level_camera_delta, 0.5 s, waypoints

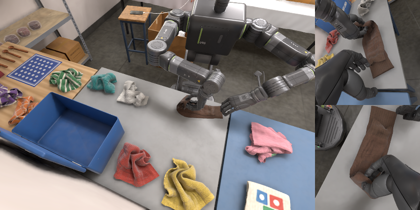R 166 660 460, -67 63 39, 55 77 -32, 4, tips 16 38 123, 20 58 125, 4 56 125, -13 52 122, -27 54 109. L 379 663 405, 0 100 0, 100 0 1, 55, tips 14 -12 125, 21 -82 125, 4 -82 126, -13 -82 122, -28 -85 109. Base. Camera 1514, 0 84 54, 100 0 0

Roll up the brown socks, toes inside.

R512503494502496503496t501505498i500497499m500499499r500500500l499501500 L499500500500502500501t500500500i500500500m500500500r500499500l500500500 B500501500
